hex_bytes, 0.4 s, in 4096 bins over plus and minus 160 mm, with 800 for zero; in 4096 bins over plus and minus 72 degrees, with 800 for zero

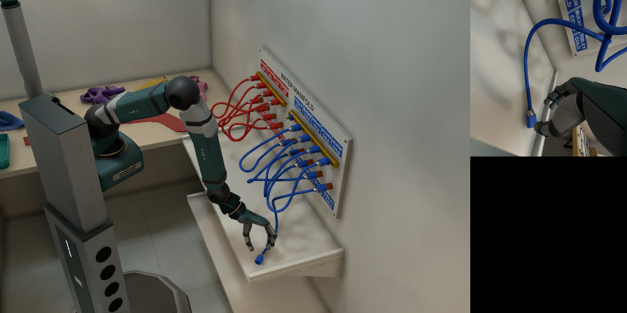R 78 1209 1137, 12 89 -44, 99 -6 15, 40, tips 15 19 124, 21 75 126, 4 74 125. Base. Camera 2046, 0 59 81, 100 0 0

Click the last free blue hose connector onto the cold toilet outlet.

7347B586A8E49AF9EDC0080088E7F37F37717F48007B8804800800800
